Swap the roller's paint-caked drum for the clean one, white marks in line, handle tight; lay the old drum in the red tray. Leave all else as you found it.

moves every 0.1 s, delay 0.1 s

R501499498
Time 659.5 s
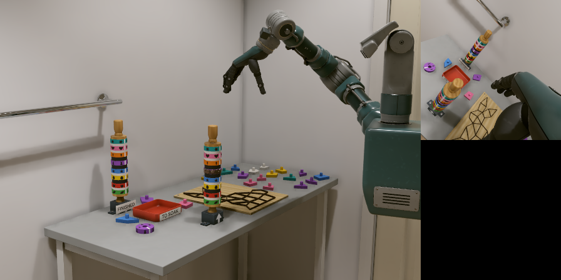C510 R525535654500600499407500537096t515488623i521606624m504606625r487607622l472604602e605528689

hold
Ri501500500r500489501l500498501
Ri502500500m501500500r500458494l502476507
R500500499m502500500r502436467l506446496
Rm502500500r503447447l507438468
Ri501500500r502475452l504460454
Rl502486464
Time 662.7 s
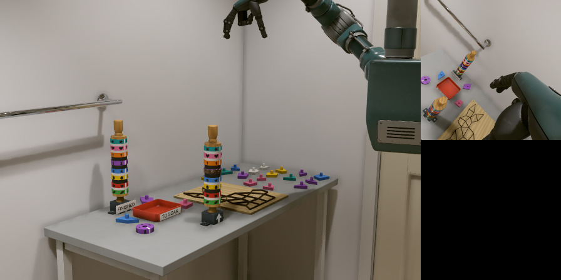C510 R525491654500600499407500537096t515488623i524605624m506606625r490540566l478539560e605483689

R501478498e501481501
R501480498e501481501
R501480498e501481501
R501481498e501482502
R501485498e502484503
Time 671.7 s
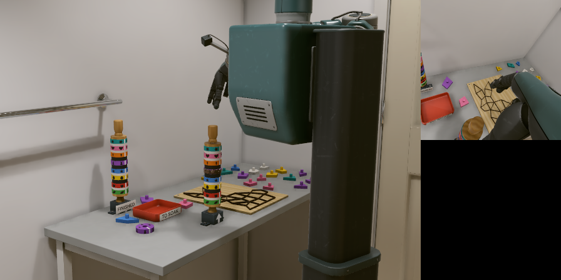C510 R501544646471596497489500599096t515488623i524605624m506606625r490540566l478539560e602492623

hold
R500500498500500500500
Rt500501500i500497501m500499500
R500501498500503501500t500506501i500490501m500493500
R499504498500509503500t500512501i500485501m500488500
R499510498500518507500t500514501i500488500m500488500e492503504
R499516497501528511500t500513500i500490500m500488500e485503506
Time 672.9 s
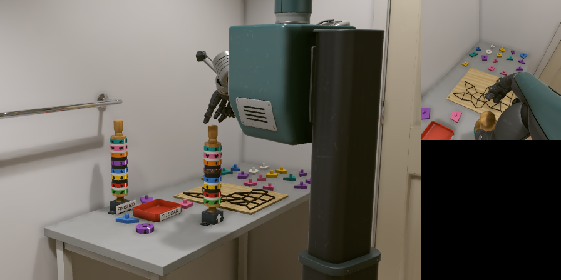C510 R500560646457583535564500577046t515516624i524576626m506577625r490540566l478539560e582498629

R499518498502513502500t500502500m500497500
R500510498t500506499i500495499m500497499r500500499l500500499
R500504498500502500500t500499500i500499500m500499500
R500500498t500501500i500501500
Rl501500500
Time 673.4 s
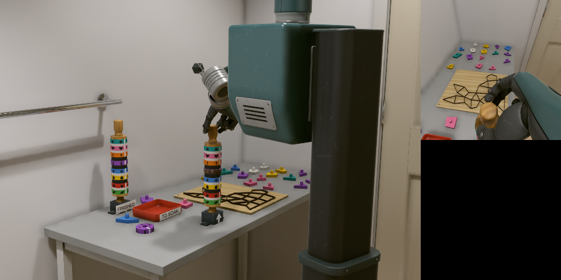C510 R500564646459582540570500571042t515518624i524574625m506575625r490540565l478539559e576502630

Rr500500501
hold
hold
R499499498
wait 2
R500499498
hold
Rt500504500i500496500m500496500
R501499498t500509500i500490500m500490500
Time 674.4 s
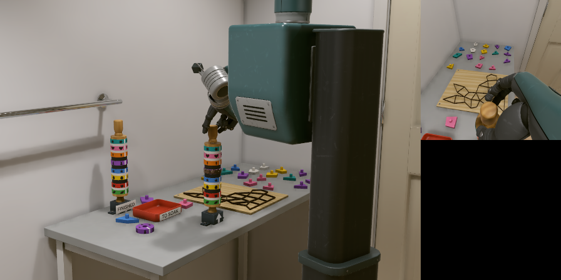C510 R500564646459582539570500571038t515520624i524573625m506573625r490540566l479539559e576502630

R502499497t500512500i500488500m500488500
Rt500506500i500495500m500495500
R500500498t501510497i499496498m500496497r500501498l500500499
R499500498t502526490i498488495m500489494r500500497l500500497
Rt505539481i497480492m499481490
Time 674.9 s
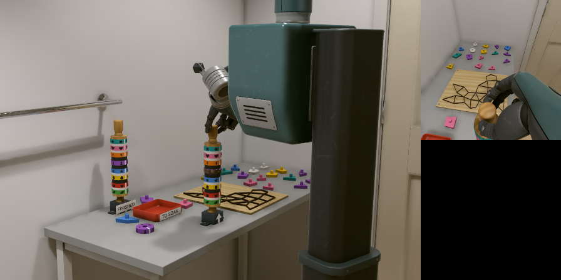C510 R500564646459583539570500572023t516529623i524566625m506567624r490540564l479539558e576502630

Rt504537482r500500497
Rt504538481i497478492m499479491r500500497l501501498
Rl501501498
Rr500500497l501501498
Rl500500498
R501499498500498500500
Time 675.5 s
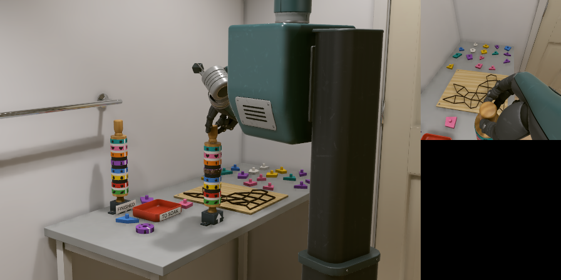C510 R500564646460582539570500572021t515530623i523566625m504566624r490540560l479540554e576502630

R501499498500492500500r500501497l500500498
R501500499500486500500
R501500499500483500500e528505497
R500499500499481500500m502482493r500501499l500501499
R500499500499480501500t500540480l500501499
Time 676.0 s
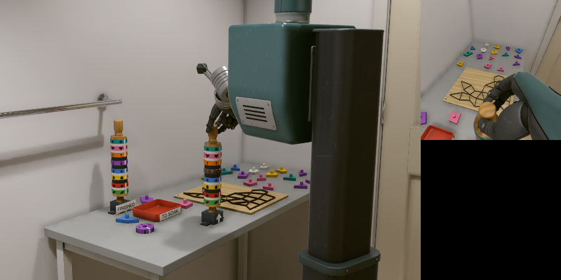C510 R501564646453583531555499584021t519529624i523566625m504564624r490541557l479540552e587503629

R500499499500480501500
R499499499500480501500r499501499l500501499
R499499500500479501500
R500499500500477501500
R500500500500473500500t502538481m499480491r500501499
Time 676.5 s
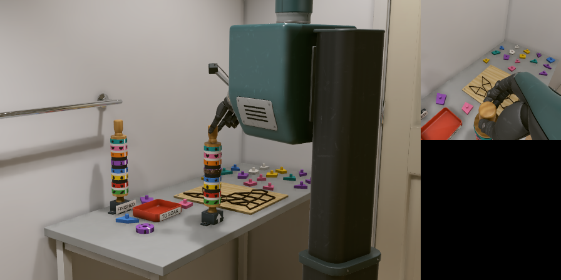C510 R501564646445583512521500598022t515530624i524566625m507566625r490542556l478542551e603504624

R499501500499469500500
R499501500499470500500e523496488
R499501499500482500500
hold
R499501497500499501500
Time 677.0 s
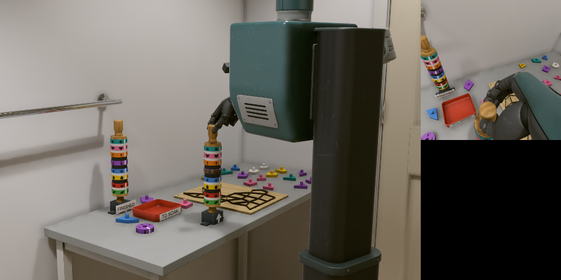C510 R501564646445583488478500598021t515530623i524566625m507567625r490543556l478542551e612502620

hold
R499501497500500500500
R498501497500497499500t503534485i497481494m499482493
R498501498500489498500t502528489i498484495m499485495
R498501498501481497500t501523492i498487496m499488496e501490498
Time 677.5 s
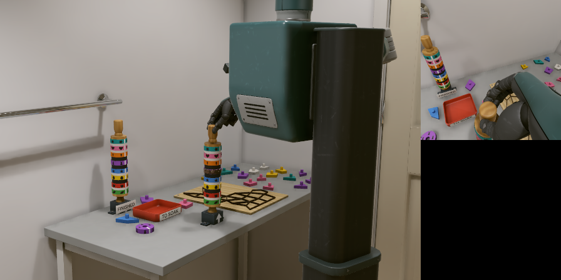C510 R501563646447583484471500596022t515530623i524566625m507567625r490543556l478542551e613502619

R497502498501478497500t500519493i499488496m499489496
R497502497501477497500t500517495i498489497m499490497
R498502497501478497500t501515495i498490497m500491497
R498502497501479497500t502514496m500490496e492496504
R498502497502479497500t502513497i499491498m500490497e496509504
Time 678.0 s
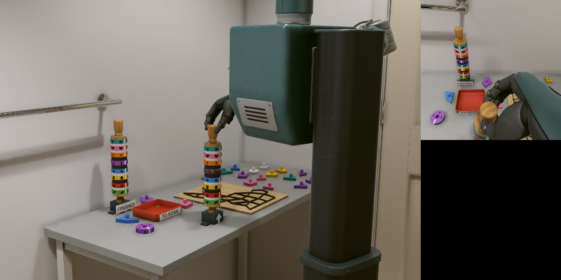C510 R501563646459586469439499580022t513530623i524566625m506568625r490543556l478542551e611496620

R498502497502478497500m500491497
R498502496501478497500i499492498e493522506
R497502495501477497500t501513496e490523507
R497502495503468497500m500492498e483528510
R497501495505457497500t502513496
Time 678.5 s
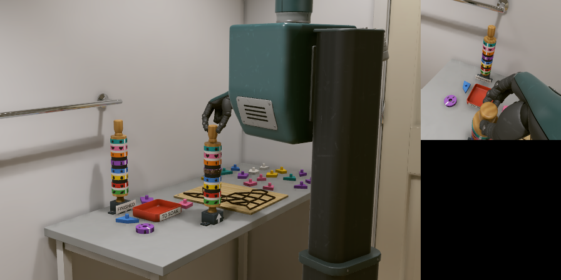C510 R500563647477589461413500549023t514529624i524566625m506567625r490543556l478542551e606506623

R497502495506450498500
R497501494507446499500
R497501493507444500500
R498501492506443501500e441504509
R499500492505443503500e440501506
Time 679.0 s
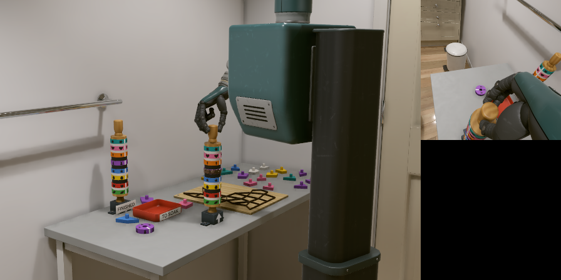C510 R500564647512595471408500460023t514528624i524565625m506566625r490543556l478542551e580511630

R500500493505443505500e445496502
R501500493504443506500e450496498
R502499494503443506500i499495499m500494498e455498496
R502500494501444506500e462498495
R502499495499444506500
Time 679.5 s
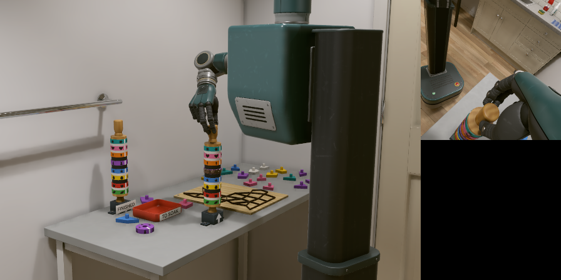C510 R500564646517598498486500401023t515527624i524564625m506566625r490543556l478542551e558509629

R502499495497444507500
R502499496496444506500
R502499496495444505500e484475495
R501499496494445504500e489476495
R501499497495460503500e494485497
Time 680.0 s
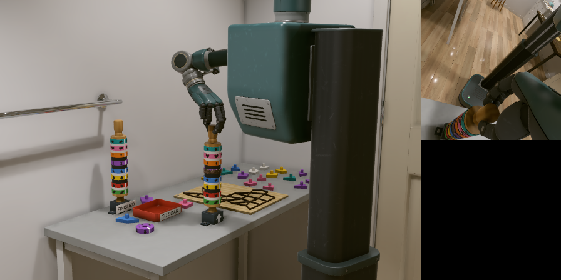C510 R500564646502600503576501435023t517527624i524564625m506565625r490543556l478542551e550501627

R501499497497481500500
R501499496499495499500
hold
Rt499514497i499496499m500496499
R500499496500502499500t499506498i500498499m500498499
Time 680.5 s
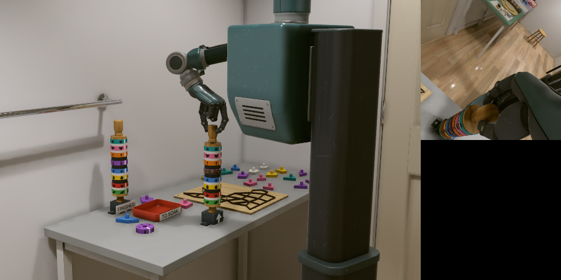C510 R500564646499600500590501457023t517527624i524564625m506565625r490543556l478542551e550499627

R499499497500504499500t500499500i500501500m500501500
R499499497500513499500i500501500
R500499497500525500500t500498500i500502500m500502500
R500500498500540500500t500498500i500502500m500502500e507509502
R501500499501552500500t500497500i500503500m500504500
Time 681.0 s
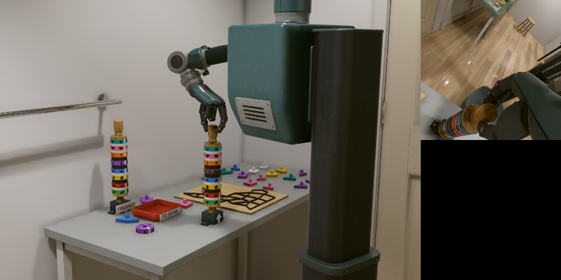C510 R500564646499600500576501435028t517524624i524567625m506566625r490543556l478542551e551502627

R501500499501558500500e527507506
R501500498500559500500t500499500i500503500m500503500r500499502l500499501
R501499497500559500500t499500500m500502500r500498506l501498505e545502505
R500499497500560500500r500499505l500498504
R500499497501560500500i500501500r500498504l501498506e557496498
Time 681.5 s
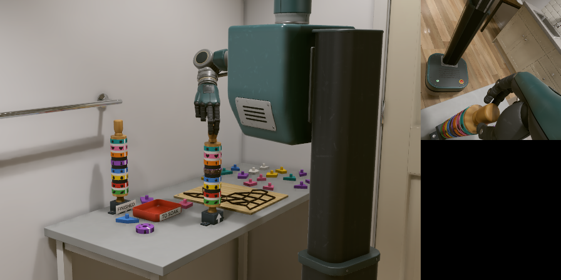C510 R500564646501600500480500402034t516522624i524570625m506571625r490541559l478541553e572503630

R500500497501560501500t499500500r500499505
R500499497501558501500l501499504e551489491
R500499497501555501500r500501503
R499498497501549501500r500500502
R499499497501540501500r500500501e521485491
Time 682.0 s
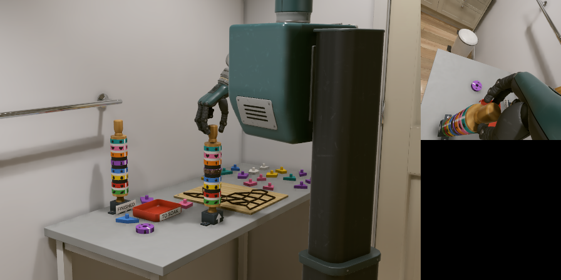C510 R500564646501600500405501468034t515522624i524571625m506571625r490540565l479539559e597497626

R499499498501534501500
R499499498500533500500
R499499498500532500500
R499500497500531500500e500495499
R500500498501531500500e504509501
